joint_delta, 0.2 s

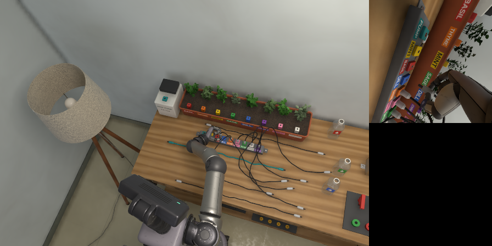R joints 92 -6 39 67 44 75 -120, 621 -49 894, 30 -84 -46, 94 33 0, 2, tips 14 29 90, 15 48 91, 6 38 53, -8 36 47. Torso joints 821. Base. Camera -33 -305 2460, 38 27 -89, 33 -93 -15

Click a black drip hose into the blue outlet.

R463497479441483467494498t502514492i503487491m500500500r500500500 B500500500
